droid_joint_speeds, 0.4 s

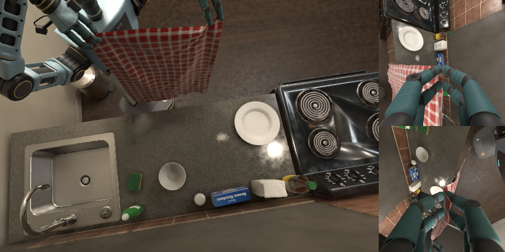R joints 163 39 -82 95 134 -115 -77, 260 -137 1569, 47 8 -88, -76 54 -36, 0, tips 18 0 130, 19 10 132, -19 12 131, -19 -1 129. L joints 144 38 -93 77 -72 82 5, 524 144 1587, 70 -30 -65, 44 -53 72, 0, tips 18 5 132, 19 -6 132, -19 -6 132, -19 7 133. Torso joints 857. Camera 740 -278 2153, -13 17 -98, 81 59 -1

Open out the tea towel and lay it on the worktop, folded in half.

[0.00, 0.00, 0.00, 0.00, 0.00, 0.00, 0.00, 1.00, 0.000, 0.000, 0.000, 0.000, 0.000, 0.000, 0.000, 0.000, 0.000, 0.000, 0.000, 0.000, 0.00, 0.00, 0.00, 0.00, 0.00, 0.00, 0.00, 1.00, 0.000, 0.000, 0.000, 0.000, 0.000, 0.000, 0.000, 0.000, 0.000, 0.000, 0.000, 0.000, 0.000]
